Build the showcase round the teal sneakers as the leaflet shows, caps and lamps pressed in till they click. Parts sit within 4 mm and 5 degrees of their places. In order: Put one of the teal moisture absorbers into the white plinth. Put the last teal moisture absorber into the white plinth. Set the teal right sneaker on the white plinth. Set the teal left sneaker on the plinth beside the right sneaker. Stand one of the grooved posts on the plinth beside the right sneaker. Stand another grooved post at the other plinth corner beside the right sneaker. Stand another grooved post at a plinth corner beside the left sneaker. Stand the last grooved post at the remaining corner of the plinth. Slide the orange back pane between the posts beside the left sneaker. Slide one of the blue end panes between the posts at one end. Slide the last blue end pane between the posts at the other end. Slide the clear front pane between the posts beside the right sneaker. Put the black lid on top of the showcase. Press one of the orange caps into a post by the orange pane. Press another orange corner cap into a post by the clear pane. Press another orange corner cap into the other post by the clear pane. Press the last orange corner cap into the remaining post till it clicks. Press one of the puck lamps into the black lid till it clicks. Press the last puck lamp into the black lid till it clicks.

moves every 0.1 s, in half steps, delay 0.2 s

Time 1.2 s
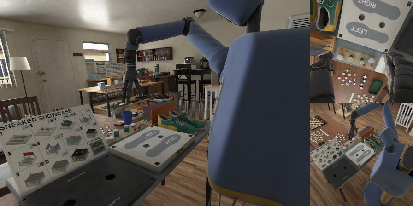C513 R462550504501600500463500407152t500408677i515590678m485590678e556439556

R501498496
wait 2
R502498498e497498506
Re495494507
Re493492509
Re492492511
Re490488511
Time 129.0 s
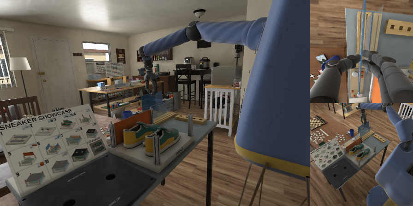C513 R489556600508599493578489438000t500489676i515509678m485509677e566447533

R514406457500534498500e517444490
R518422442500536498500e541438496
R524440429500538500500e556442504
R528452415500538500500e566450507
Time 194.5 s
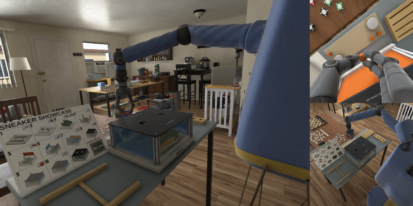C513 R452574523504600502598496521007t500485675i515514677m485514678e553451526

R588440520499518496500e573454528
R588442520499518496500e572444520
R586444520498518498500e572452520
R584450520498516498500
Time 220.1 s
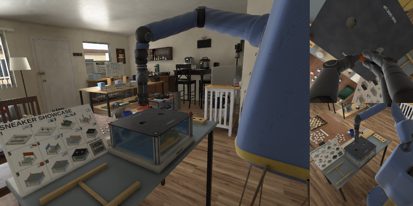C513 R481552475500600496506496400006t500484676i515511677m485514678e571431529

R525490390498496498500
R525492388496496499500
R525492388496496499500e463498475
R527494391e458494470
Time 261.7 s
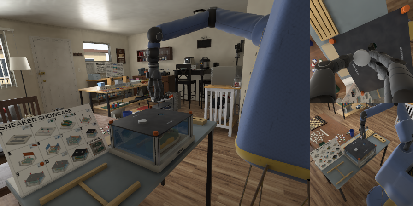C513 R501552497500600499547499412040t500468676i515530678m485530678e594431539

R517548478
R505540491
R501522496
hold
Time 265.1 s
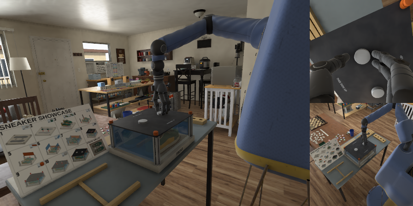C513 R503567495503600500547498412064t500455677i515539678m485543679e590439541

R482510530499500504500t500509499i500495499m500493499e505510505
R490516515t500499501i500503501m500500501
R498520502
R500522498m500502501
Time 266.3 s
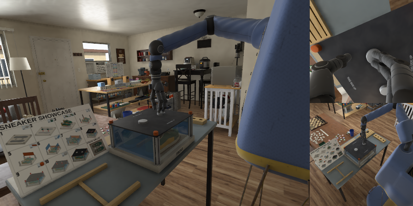C513 R499567502501600498547497412059t500460677i515542679m485541679e592441542

R503476494504500503500i500497499m500499499
Rm500498499
Ri500496499
hold
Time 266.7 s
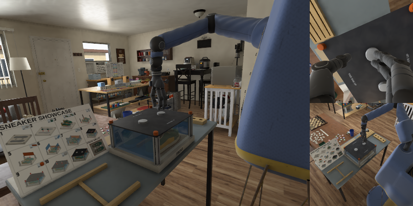C513 R500563502500600500547500412058t500460677i515541679m485539679e593439541

hold
R501472494t500496500i500503500m500504500e505482495
R503444492t500488500i500512500m500512500
R508422487t500480500i500520500m500520500
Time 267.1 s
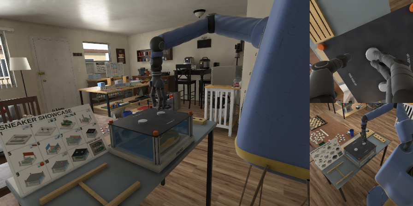C513 R500560502500600500547500412060t500458677i515540678m485541678e593437541

R515418478t500475500i500526500m500525500
R523416467t500471499i500527499m500527499e526458489
R528424459t500473500i500525500m500522500e522454485
R526442461t500479500i500524499m500524499e519450480
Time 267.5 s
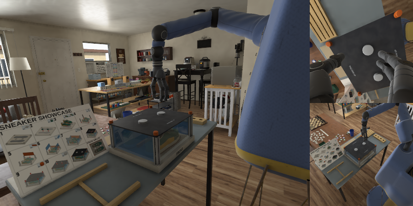C513 R503545498499600500547500412112t500432677i515566679m485566679e599428539

R521460467t500486500m500516500e513450478
R513478480m500510500e506466483
Ri500502500m500503500
hold
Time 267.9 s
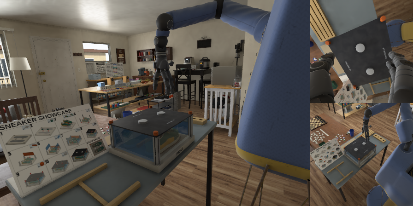C513 R507536492500600500547501412152t500409677i515590678m485590678e602417534

hold
R493516505t500504500i500495500m500496500
R488536513t500512500i500488500m500488500
R481552520i500488500
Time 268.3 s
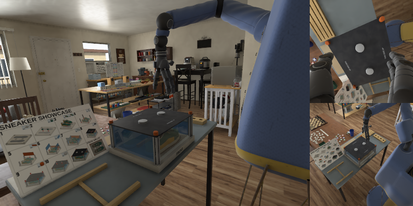C513 R507537492500600500547500412152t500409677i515589678m485589678e602418534

R478560525t500510499i500489499m500490499
R478564527t500507499i500489499m500490499e476540513
R480564526t500506500i500488500m500489500e476538511
R483558518t500506500i500487500m500488500e478538511
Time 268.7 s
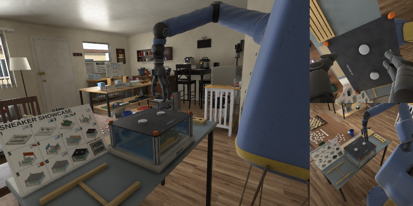C513 R502550498501600499547499412128t500423677i515573678m485574678e596426537

R490556513t500507500i500487500m500488500e483536510
R495548505t500507500i500487500m500488500e488534511
R498536500t500508500i500487500m500488500
R500520498t500508500i500487500m500488500
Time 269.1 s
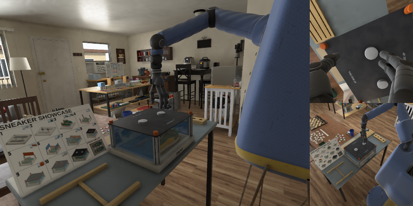C513 R500563502501600500547499412105t500431677i515558678m485560678e592432539

Rt500509500i500488500m500488500
Rt500510500i500489500m500488500
Rt500510500i500495500m500490500
Rt500510500i500496500m500495500
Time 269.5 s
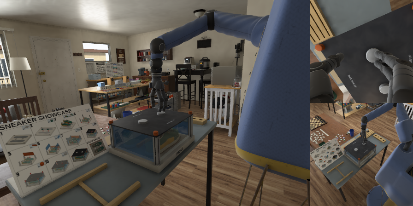C513 R500566502500600500547500412081t500441677i515543678m485546678e592434539

Rt500511500m500496500
Rt500512500m500498500
Rt500502500i500497500m500496500
Rt500506499i500493499m500493499
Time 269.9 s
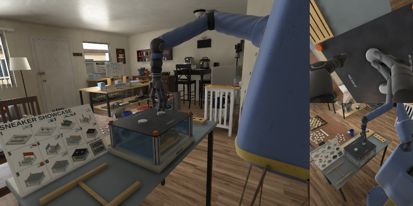C513 R500566502500600500547500412061t500456677i515540678m485539678e592434539

R501500496t500502500i500499500m500499500
R501508496t500503500i500502500m500502500
R501518496t500501500
R500522498
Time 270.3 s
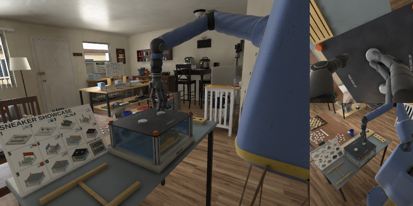C513 R500566502500600500547500412056t500459677i515537678m485537678e591435539

R500522498
R500528498i500501501
R500534498i500501502
Rm500503503
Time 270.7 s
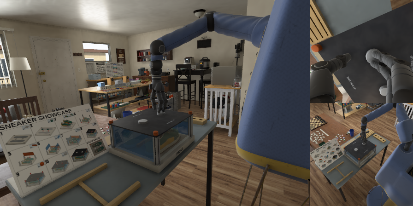C513 R500568501501600498548498412056t500459677i515538676m485537676e591437540

R500526502i500503503
R500510500i500504504m500504504
R500492498m500504504e505488497
R503476496i500503503m500504503
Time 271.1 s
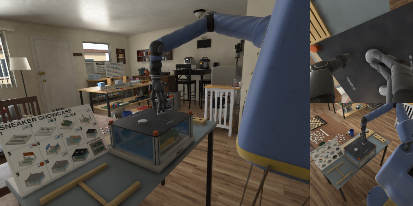C513 R500568502502600497547496412056t500459677i515538677m485538677e591438540

R503466494
R503470494i500499499m500499499
Rm500498498
Ri500498498
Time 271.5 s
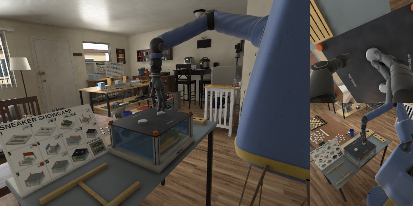C513 R500563502500600500547500412059t500459677i515540679m485541679e592434539

Ri500499499m500499499
hold
Rt500498500i500502500m500502500
R501480496t500490500i500511500m500510500
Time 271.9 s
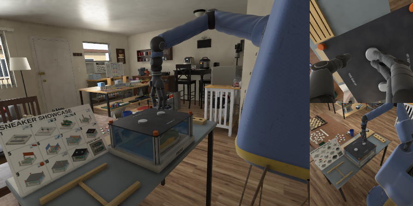C513 R500563502500600500547500412057t500459677i515539678m485539678e592433539

R503454494t500482500i500519500m500519500
R506430489t500476500i500525500m500525500
R513416482t500472500i500527500m500527500e522454485
R520416470t500473500i500522500m500526500
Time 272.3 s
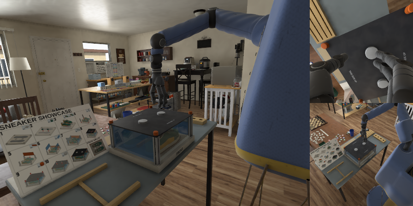C513 R501553501500600500547500412099t500438677i515560678m485560679e595429538

R526420457t500476500i500522501m500525500
R528434457t500483500m500516500
R525454465t500492500i500511499m500509499
R515474478t500497499i500505499
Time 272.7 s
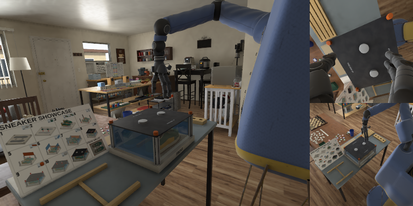C513 R506538493499600500547501412152t500409677i515586679m485589679e601420535

R505490491
R501496496
Ri500501500
hold
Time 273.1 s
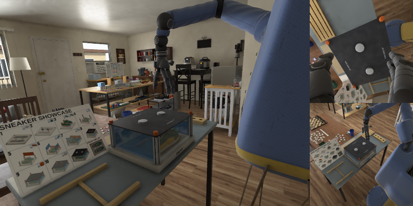C513 R507536492500600500547500412152t500408676i515590678m485590678e602418535

hold
hold
hold
hold
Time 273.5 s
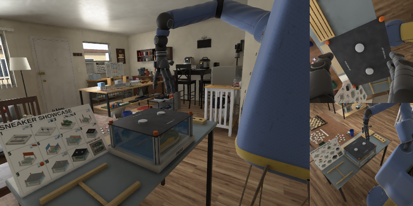C513 R507536492500600500547500412152t500408676i515591678m485590678e602418535

hold
hold
hold
hold
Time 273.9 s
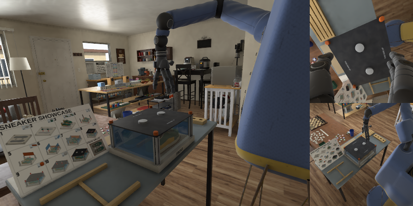C513 R507536492500600500547500412152t500408676i515591678m485590678e602418535

done
